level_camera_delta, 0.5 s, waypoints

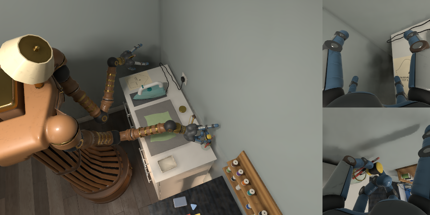R 306 1421 640, 93 35 -13, -8 -15 -99, 29, tips 0 -25 171, 147 0 157, -1 24 183, 26 0 114. L -217 1355 1337, 55 50 67, 77 0 -64, 195, tips 0 110 179, 110 0 179, 0 -110 179, -110 0 179. Camera 1586, -1 85 53, 100 1 0

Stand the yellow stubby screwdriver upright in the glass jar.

R500538503499500500485t500502499i500500500m500495498r500500501 L500500500
